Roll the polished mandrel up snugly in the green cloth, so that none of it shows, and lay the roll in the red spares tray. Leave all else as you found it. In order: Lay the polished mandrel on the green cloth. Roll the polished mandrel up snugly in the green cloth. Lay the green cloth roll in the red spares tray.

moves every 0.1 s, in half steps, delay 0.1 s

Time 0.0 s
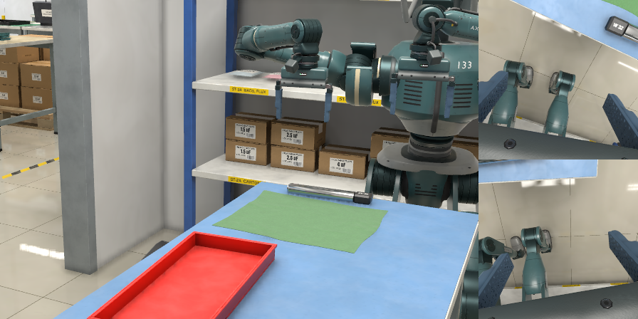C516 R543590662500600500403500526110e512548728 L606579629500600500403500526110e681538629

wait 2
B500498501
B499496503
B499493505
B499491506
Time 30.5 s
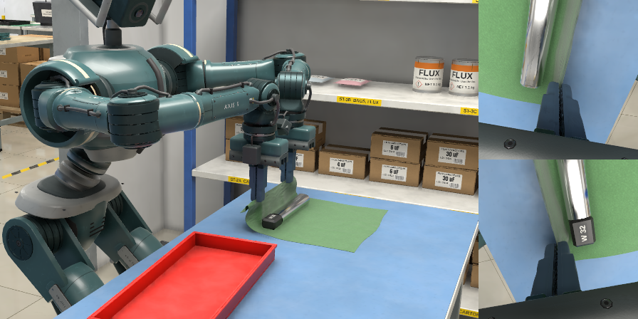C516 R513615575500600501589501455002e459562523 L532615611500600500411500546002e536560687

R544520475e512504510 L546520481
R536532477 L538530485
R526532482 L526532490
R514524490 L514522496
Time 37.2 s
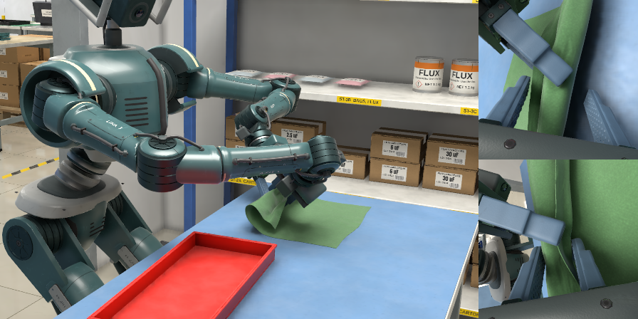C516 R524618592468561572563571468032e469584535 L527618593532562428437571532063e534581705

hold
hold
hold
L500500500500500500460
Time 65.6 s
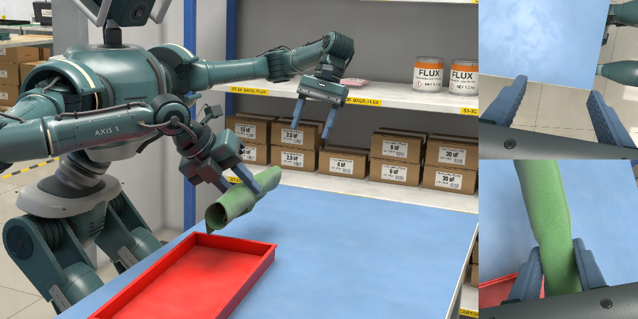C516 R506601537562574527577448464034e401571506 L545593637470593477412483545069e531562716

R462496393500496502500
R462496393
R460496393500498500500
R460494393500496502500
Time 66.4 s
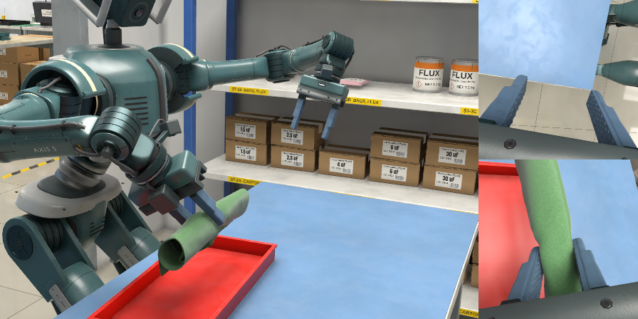C516 R490600495559575531580450468034e390569508 L545593637470593477412483545069e531562716

R494498482
hold
R500496500
hold
hold
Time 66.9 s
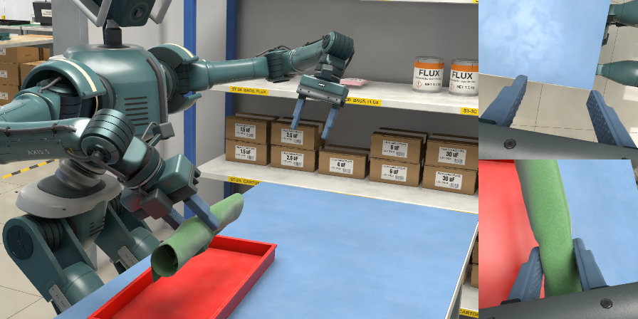C516 R489600491559575531581450469034e391570508 L545593637470593477412483545069e531562716

hold
R502510500502500500500
R504524500502500502500
R506544500
R506560498502500504500
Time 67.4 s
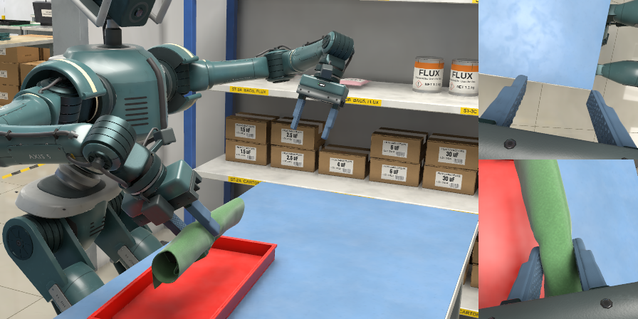C516 R489603491558575531581451468034e391570508 L545593637470593477412483545069e531562716

R502566500504500510500
R496564502508500518500e524506494
R490550506510500526500e530502493
R482536508511500530500
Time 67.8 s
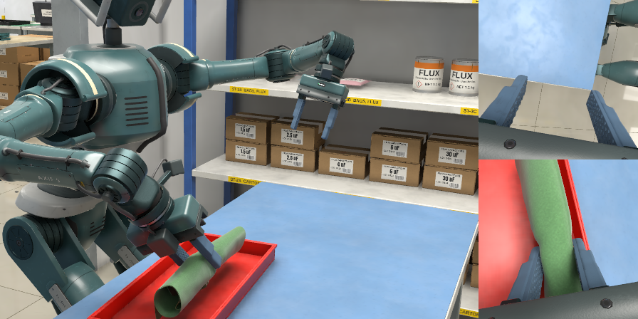C516 R489616491551579534585460467033e394572508 L545593637470593477412483545069e531562716

R480526510511500532500
R478524510513500532500
R478524510513500532500
R480520510513500530500
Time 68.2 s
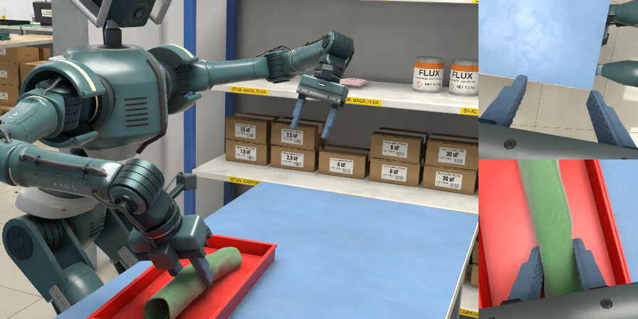C516 R485623493532585541592483464033e401573506 L545593637470593477412483545069e531562716

R484514508510500524500
R490508504506500516500
hold
R498500500
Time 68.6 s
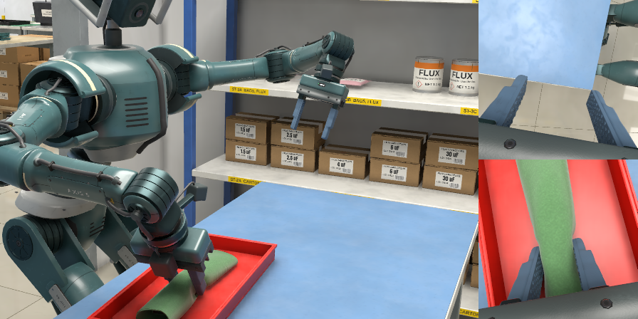C516 R482625494519586547593499463033e407574506 L545593637470593477412483545069e531562716

hold
hold
hold
R500500500500500502532
R500498500
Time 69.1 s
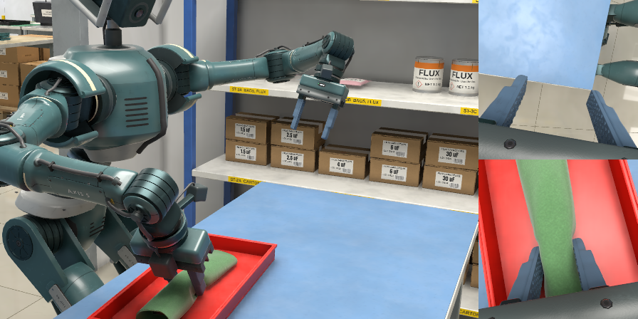C516 R482625494519586547593499463033e407574506 L545593637470593477412483545069e531562716

R500496500
R500494500
R498486498
R496472494
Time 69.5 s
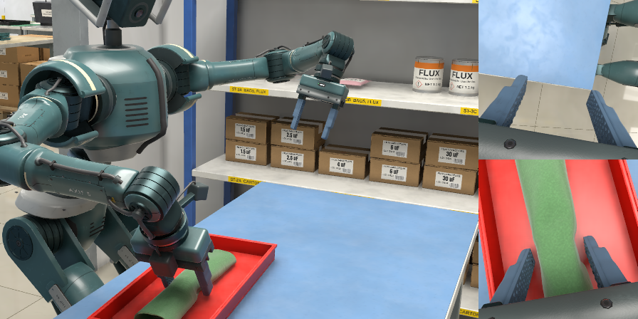C516 R482625494518587547593500463062e408574506 L545593637470593477412483545069e531562716

R492452488
R484434486498500500500
R464426489494500502500
R440430497488498506500
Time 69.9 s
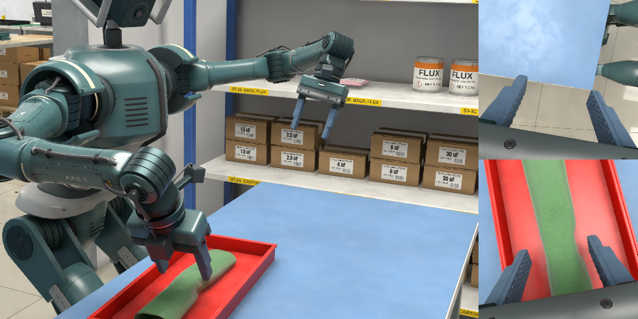C516 R480616492518587546593500463065e407572506 L545593637470593477412483545069e531562716

R420438503482498508500
R410444506480500508500
R404448508480500508500
R408452508480500508500
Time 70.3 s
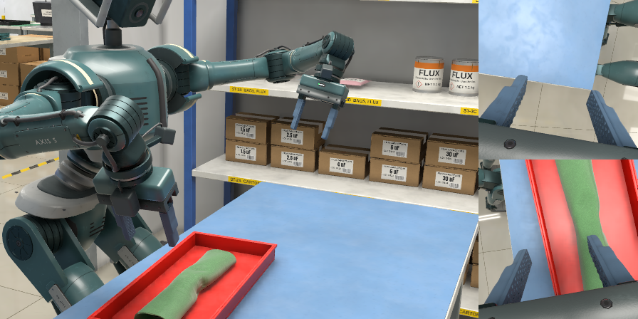C516 R466602492514592536593500463065e394568508 L545593637470593477412483545069e531562716

R430464507484500508500
R454476505490500506500
R478488502 L500500500
R492496500
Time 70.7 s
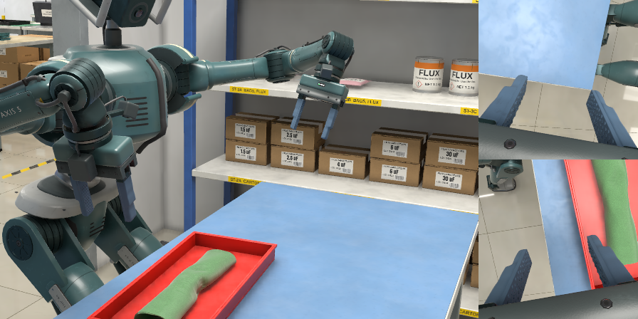C516 R451594494510596524593499463065e382566511 L545593637470593477412483545069e531562716

hold
hold
hold
hold
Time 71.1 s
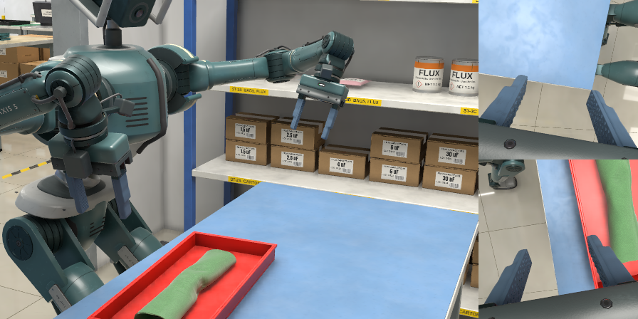C516 R450594494510597524593500463065e381566511 L545593637470593477412483545069e531562716

hold
hold
hold
hold
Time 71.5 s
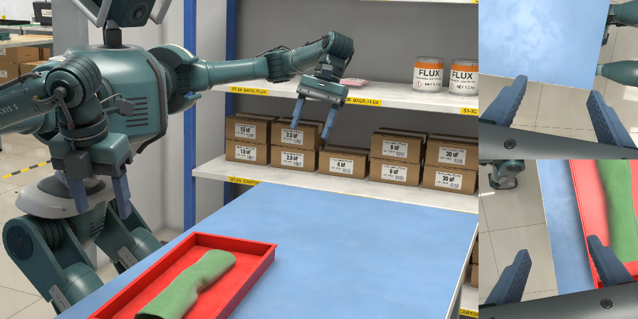C516 R450594494510597524593500463065e381566511 L545593637470593477412483545069e531562716

hold
hold
hold
hold
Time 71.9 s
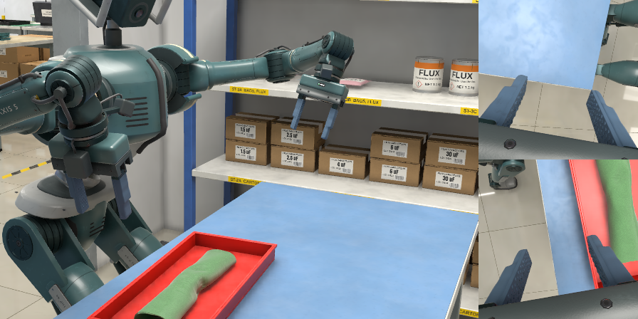C516 R450594494510597524593500463065e382566511 L545593637470593477412483545069e531562716

done
